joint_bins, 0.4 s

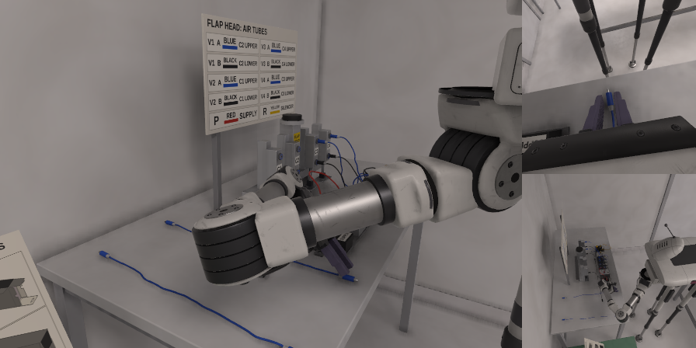R joints -47 77 103 124 66 94 100, 452 -117 881, -67 -1 -74, -1 100 0, 19. Torso joints 686. Base. Camera 256 586 1300, 48 -83 -28, -86 -50 1

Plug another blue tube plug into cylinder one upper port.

128 125 135 126 134 125 131 42 128 128 128 128
